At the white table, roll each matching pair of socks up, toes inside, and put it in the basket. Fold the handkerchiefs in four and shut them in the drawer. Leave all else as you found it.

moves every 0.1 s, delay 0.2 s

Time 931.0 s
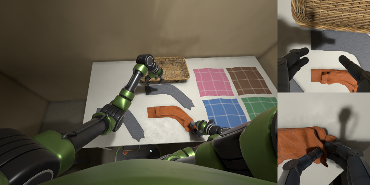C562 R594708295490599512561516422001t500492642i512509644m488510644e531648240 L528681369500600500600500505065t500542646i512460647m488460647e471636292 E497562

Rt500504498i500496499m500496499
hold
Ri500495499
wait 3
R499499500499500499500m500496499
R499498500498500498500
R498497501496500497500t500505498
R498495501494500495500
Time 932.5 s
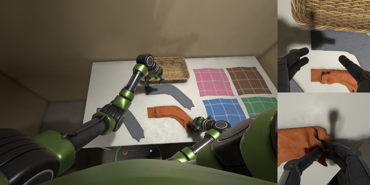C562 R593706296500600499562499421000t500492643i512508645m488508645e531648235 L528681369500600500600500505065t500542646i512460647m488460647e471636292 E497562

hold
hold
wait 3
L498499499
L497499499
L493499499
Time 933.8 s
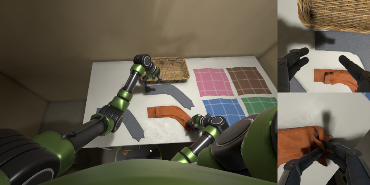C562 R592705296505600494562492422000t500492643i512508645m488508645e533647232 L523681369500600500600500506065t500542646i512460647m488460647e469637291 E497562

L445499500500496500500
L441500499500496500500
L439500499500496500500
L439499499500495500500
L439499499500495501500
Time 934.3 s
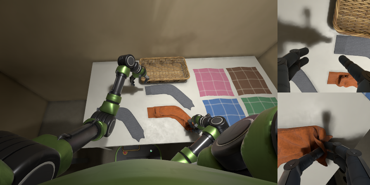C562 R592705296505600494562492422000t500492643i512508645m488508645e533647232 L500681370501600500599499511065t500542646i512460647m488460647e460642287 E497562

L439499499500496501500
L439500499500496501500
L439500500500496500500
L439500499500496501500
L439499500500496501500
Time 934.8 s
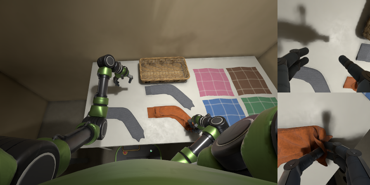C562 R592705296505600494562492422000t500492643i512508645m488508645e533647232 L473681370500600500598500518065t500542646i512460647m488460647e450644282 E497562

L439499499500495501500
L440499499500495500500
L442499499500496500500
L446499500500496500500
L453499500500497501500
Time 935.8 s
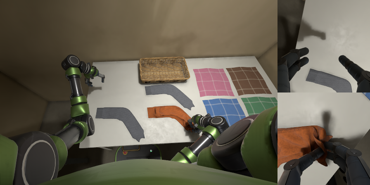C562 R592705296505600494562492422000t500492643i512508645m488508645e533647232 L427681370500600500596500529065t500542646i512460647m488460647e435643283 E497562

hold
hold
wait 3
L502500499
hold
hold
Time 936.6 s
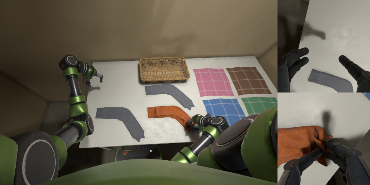C562 R592705296505600494562492422000t500492643i512508645m488508645e533647232 L425681370500600500595500530065t500542646i512460647m488460647e434643284 E497562

hold
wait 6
R500500500 B499500500
R500500502 B497500500
R500500505 B495500500
R500499507 B493500500
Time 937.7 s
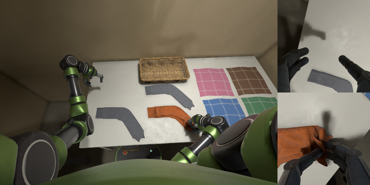C562 R592705296505600494562492422000t500492643i512508645m488508645e533647232 L425681370500600500595500530065t500542646i512460647m488460647e434643284 E497562

R500499509 B491500500
R500500512 B489500500
R499500514 B487500500
R499500516 B486500500
R499499516 B485500500
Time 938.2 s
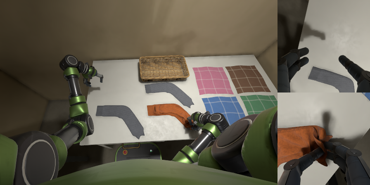C562 R592705301505600494562492422000t500492643i512508645m488508645e536648233 L425681370500600500595500530065t500542646i512460647m488460647e434643284 E497562

R500499517 B485500499
R500500518 B484500499
R500500518 B485500500
R499500517 B485500500
R499499516 B486500500
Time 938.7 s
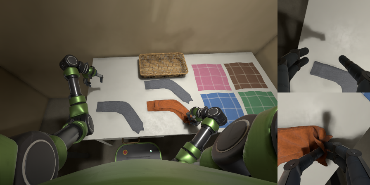C562 R592705309505600494562492422000t500492643i512508645m488508645e541650235 L425681370500600500595500530065t500542646i512460647m488460647e434643285 E497562

R499499515 B487500500
R499499513 B489500500
R499500512 B491500500
R499500509 B492500500
R500500507 B494500500
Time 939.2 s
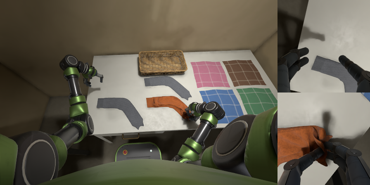C562 R591705316505600494562492422000t500492643i512508645m488508645e546651238 L425681370500600500595500530065t500542646i512460647m488460647e434643285 E497562

hold
R499499502 B499500500
R498500502 B499499500
R496500503 B497497500
R494499503 B495495500
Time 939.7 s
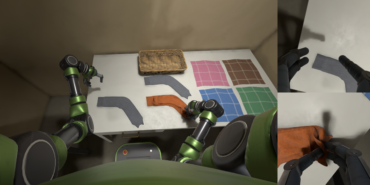C562 R591705319505600494562492422000t500492643i512508645m488508645e548651239 L425681370500600500595500530065t500542646i512460647m488460647e434643284 E497562

R493499504 B494493500
R491499506 B493491500
R489500509 B491490500
R488500511 B490490500
R487500510 B490489500
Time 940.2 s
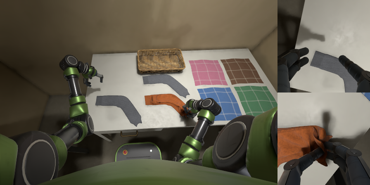C562 R588705321505600494562492422000t500492643i512508645m488508645e548651239 L425681370500600500595500530065t500542646i512460647m488460647e434643284 E497562

R486500510 B490489500
R486500510 B490489500
R487499510 B491490500
R488499510 B492490500
R489499509 B493491500
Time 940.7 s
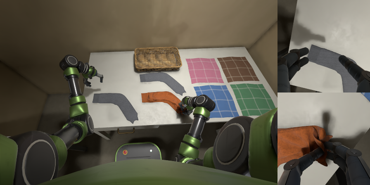C562 R581705326505600494562492422000t500492643i512508645m488508645e550651239 L425681370500600500595500530065t500542646i512460647m488460647e433643284 E497562

R491500507 B493493500
R493500505 B495495500
R494499503 B497496500
hold
hold
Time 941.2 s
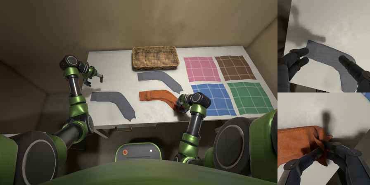C562 R577705330505600494562492422000t500492643i512508645m488508645e552652240 L425681370500600500595500530065t500542646i512460647m488460647e433643284 E497562

hold
hold
hold
hold
hold
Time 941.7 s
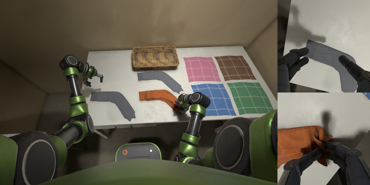C562 R577705330505600494562492422000t500492643i512508645m488508645e553652240 L425681370500600500595500530065t500542646i512460647m488460647e434643283 E497562

hold
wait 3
R500499499499500499500
R499498500497500498500
R498497502495500496500
R497496503492500493500
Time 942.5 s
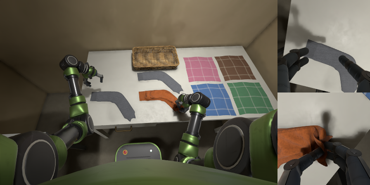C562 R577705330505600494562492422000t500492643i512508645m488508645e552652240 L425681370500600500595500530065t500542646i512460647m488460647e434643284 E497562

R496496504489500491500
R496495505487500490500
R496495506486500489500
R495495506485500488500
R495496506485500488500i500495498
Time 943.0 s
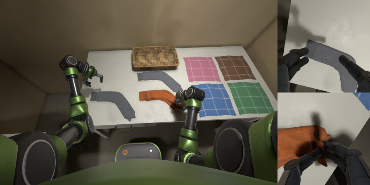C562 R575703332516597480560475424000t500492642i512509645m488508645e555652246 L425681370500600500595500530065t500542646i512460647m488460647e434643284 E497562

R494497506485500488500
R494498507485500489500
R494499507485500488500
R494500507485500488500
R494501507485500488500
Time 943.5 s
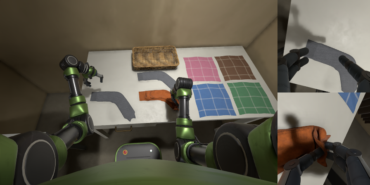C562 R573702334533585459553447433000t500493642i512509645m488508645e558652259 L425681370500600500595500530065t500542646i512460647m488460647e434643283 E497562

R494503508485500489500
R494504508486500489500
R494505507487500490500
R494504506490500491500
R496503504492500494500
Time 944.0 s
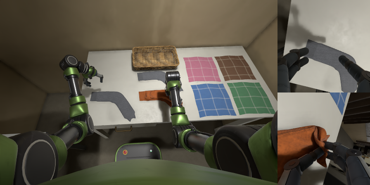C562 R571702337547565441541424449000t500493642i512509645m488508645e556649275 L425681369500600500595500530065t500542646i512460647m488460647e434643283 E497562

R498502502495500496500
R499501501
hold
Rt500504499
hold
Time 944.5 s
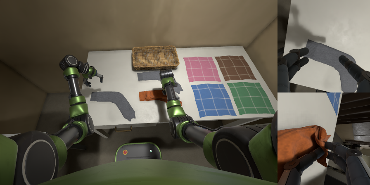C562 R569704339552553433533415458000t500493642i512509645m488508645e554646284 L425681369500600500595500530065t500542646i512460647m488460647e434643283 E497562

hold
Rt500505499m500496499
hold
R501499499t500505498m500495498
Ri500493498m500494498
R501500499t500505498
hold
Ri500493497
Rt500506498
hold
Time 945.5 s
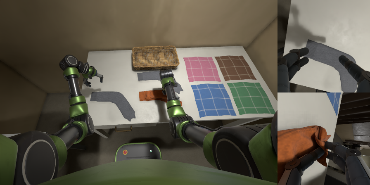C562 R570704339552553433533415458000t500494643i512509646m488508646e554646284 L425681369500600500595500530065t500542646i512460647m488460647e434643283 E497562

Rm500494498
R500499500
hold
R499500501i500492497
R497500503
R496499504501500501500t500503499i500495498m500496499
R496499504502500502500t500497501i500501499m500502500
R497498503504500503500t500492502i500505500m500506501
R498498503505500503500t500492502
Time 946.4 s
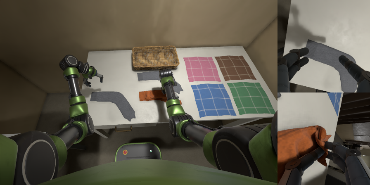C562 R568704341552554434533416458000t500493644i512509646m488508646e554646285 L425681369500600500595500530065t500542646i512460647m488460647e434643283 E497562

R497497503506500504500t500491501i500506500m500507500
R496497504507500505500t500495500i500504500
R495498506508500507500t500496500i500504500m500504500
R494498507509500507500t500497500i500504500m500503500
R494497508509500507500
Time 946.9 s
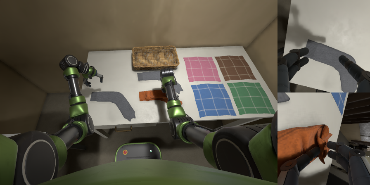C562 R567703343549562439538422451015t500483645i512515646m488515646e554647283 L425681369500600500595500530065t500542646i512460647m488460647e434643283 E497562

R494496507509500507500t500496500i500504500m500504500
R496495504509500507500
R498494501509500507500t500496500i500504500m500505500
R500492499509500507500t500496500i500504500m500504500
R501491498508500507500t500496500i500504500m500504500
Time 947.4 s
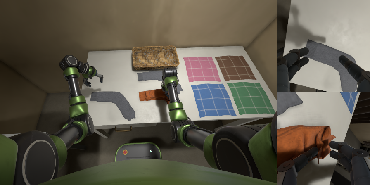C562 R564702346541575449547434441024t500479645i512520646m488520646e555648279 L425681369500600500595500530065t500542646i512460647m488460647e434643283 E497562

R502490497508500507500t500495500i500505500m500505500
R502490497508500507500t500496500
R502491497509500507500t500495500i500505500m500505500
R502491497509500506500t500496500i500504500m500504500
R503492496508500506500t500495500i500505500m500505500
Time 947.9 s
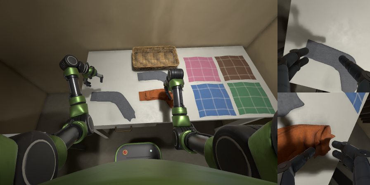C562 R564698346532586459553448433036t500473645i512526646m488526646e556650272 L425681369500600500595500530065t500542646i512460647m488460647e434643283 E497562

R504493495508500507500i500504500m500504500
R505495494509500507500t500495500i500506500m500506500
R505497492509500507500i500504500m500504500
R505497492509500507500t500494500i500506500m500506500
R506498492509500507500t500496500i500504500m500504500
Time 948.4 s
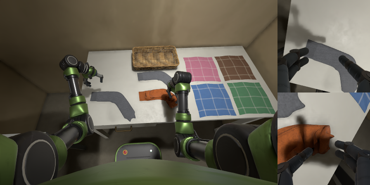C562 R565696345523593472558464427049t500466645i512533646m488533646e558651263 L425681369500600500595500530065t500542646i512460647m488460647e434643283 E497562

R506498492509500507500t500494500i500506500m500506500
R506498492509500507500t500496500i500504500m500504500
R506498492508500507500t500494500i500506500m500506500
R506499492508500507500t500496500i500504500m500504500
R506499493509500507500t500494500i500506500m500506500
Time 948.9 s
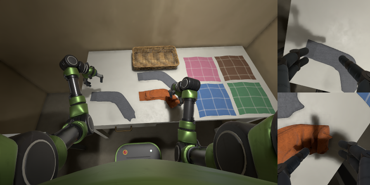C562 R568695342512598485561481423063t500459645i512539646m488539646e557652254 L425681370500600500595500530065t500542646i512460647m488460647e434643283 E497562

R505499492508500506500t500497500i500504500m500504500
R504498493507500505500t500495500i500505500m500505500
R504498494506500504500t500497500
R503499497504500503500
R501500498
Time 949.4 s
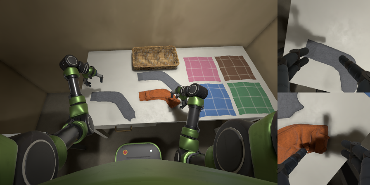C562 R570695340502600497562496422076t500453646i512546646m488546647e555652246 L425681370500600500595500530065t500542646i512460647m488460647e434643284 E497562

hold
hold
hold
R501499499501500501500
R501500498502500501500t500501500i500499500m500499500
R501501498504501503500
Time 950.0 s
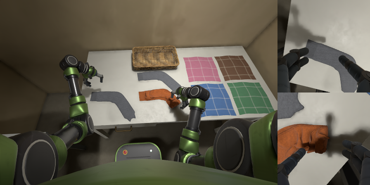C562 R570695339500600500562500422079t500451646i512548646m488547647e555652244 L425681370500600500595500530065t500542646i512460647m488460647e434643284 E497562

R501502498507502505500t500503500i500497500m500497500
R502503497511503507500t500504500i500497500m500497500
R503504496513503509500t500503500i500496500m500497500
R503504496515504510500t500502500i500498500
R503504496516504511500t500506500i500495500m500495500
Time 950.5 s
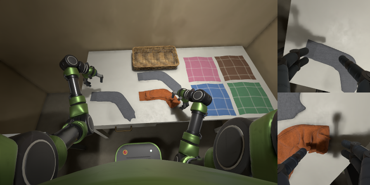C562 R570696339493599510560512421073t500454646i512545646m488545646e553652240 L425681370500600500595500530065t500542646i512460647m488460647e434643283 E497562

R503505496516504511500t500501500i500499500m500499500
R503505496517504511500t500504500i500496500m500497500
R503506496516504511500t500503500i500497500m500497500
R502506496515504510500t500505500i500495500m500495500
R502507498513503509500t500504500i500495500m500495500
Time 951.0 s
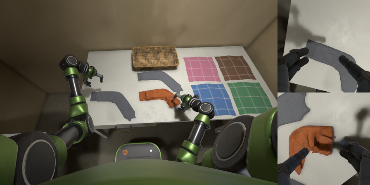C562 R571698338478591535550541424066t500458646i512541646m488542647e546650234 L425681370500600500595500530065t500542646i512460647m488460647e434643284 E497562

R501509499510503507500t500501500i500499500m500499500
R500511501507502504500t500505499i500496500m500496500
R499512502504501502500t500502500i500499500m500498500
R499511502t500506499i500495500m500495500
R498509502t500499500i500499500m500499500
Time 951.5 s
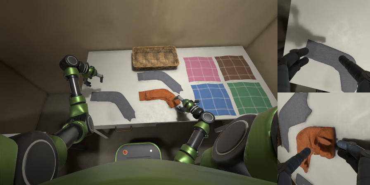C562 R571701338470581550542558430055t500464645i512536646m488537647e542649233 L425681370500600500595500530065t500542646i512460647m488460647e434643284 E497562

hold
R499503500i500501500m500501500
R500501500
hold
Ri500501500
Rm500502500
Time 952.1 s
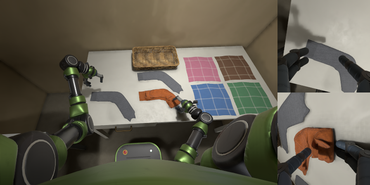C562 R571704339470581551541559431053t500464645i512534646m488534646e543650233 L425681370500600500595500530065t500542646i512460647m488460647e434643284 E497562

Ri500502500
Rt500502500i500499500m500499500
R500501499t500503500i500498500m500498500
R500502499500500500500t500506500i500495500m500495500
R500502499t500508499i500493500m500493500
R500503500t500506500i500495500m500495500
R500502500500500500500t500507499i500494499m500493499
R500502500499500500500
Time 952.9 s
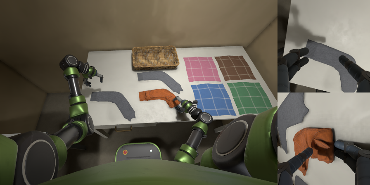C562 R571705339470581550542559431044t500469645i512530646m488530646e543650233 L425681370500600500595500530065t500542646i512460647m488460647e434643284 E497562

R500502499t500506499i500494499m500494499
R500502500499500499500t500503500i500496500m500497500
R500502500t500500501i500500501m500499501
Rm500501501
R500502499499500499500t500503500i500499500m500498500
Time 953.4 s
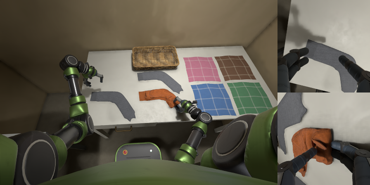C562 R571706339470582550542558430028t500477644i512523645m488522645e543650233 L425681370500600500595500530065t500542646i512460647m488460647e434643284 E497562

R500503499t500505499i500498500m500498500
R500503499498500499500t500507498i500496499m500496499
R500503500t500507498i500496499m500496499
Ri500497500m500496500
Ri500497500
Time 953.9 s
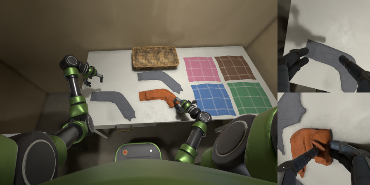C562 R571707340472583548543556429021t500481644i512519645m488519645e543650234 L425681370500600500595500530065t500542646i512460647m488460647e434643284 E497562

Rt500503500
Ri500498500m500498500
Rt500503500i500498500m500498500
Rt500503500i500497500m500497500
hold
Rt500503499i500497500m500497499
Ri500497500
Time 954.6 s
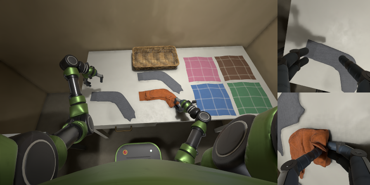C562 R571708340472583548543555428008t500488643i512514644m488513645e544650233 L425681370500600500595500530065t500542646i512460647m488460647e434643284 E497562

Rm500497500
Rt500502500m500498500
Ri500498500
Rt500503500m500498500
Ri500497499m500497499
Rt500504499
Ri500496499m500497499
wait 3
R500500499499500500500t500503499
R500500499499500499500i500498500m500498500
R500499500497500498500t500502500
R500497500495500497500t500503499i500497499
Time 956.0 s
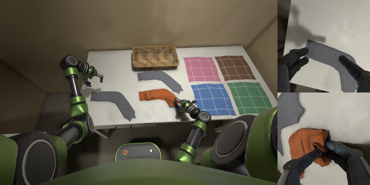C562 R571708340472584547543555428003t500490643i512511645m488510645e544650234 L425681370500600500595500530065t500542646i512460647m488460647e434643284 E497562

R499495501491499495500t500504499i500496499m500497499
R499494501488499493500
R498493502485499491500
R498493502484499490500m500496499
R498492502484499490500t500504498
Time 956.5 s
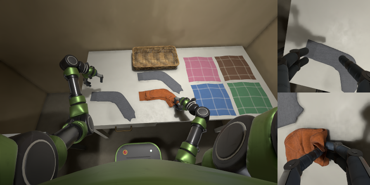C562 R570706340478591536547542423002t500491644i512510646m488510645e546650234 L425681370500600500595500530065t500542646i512460647m488460647e434643284 E497562

R498492502484499490500
R498492503483499489500t500504499
R497493504483499489500t500503499m500497499
R496493505484498489500
R495494505484498489500
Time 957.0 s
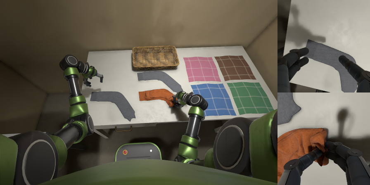C562 R570704341493599511553513416001t500491644i512510646m488509646e552651238 L425681370500600500595500530065t500542646i512460647m488460647e434643284 E497562

R495494506484497489500t500502499i500497499m500498499
R495494506484497489500
R494494506484497490500t500501500i500498499m500499500
R494495506484498489500
R493496507484497489500
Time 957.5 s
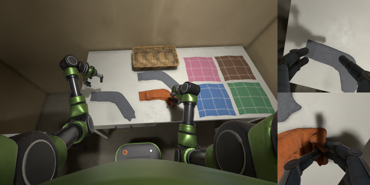C562 R568701343511598486556482419001t500491644i512510646m488509645e557652250 L425681370500600500595500530065t500542646i512460647m488460647e434643284 E497562

R493497507484497489500
R492498507485496489500
R492500508485496488500t500501500i500499500
R492501508485496488500t500500501m500499500
R492501509485496488500m500501500
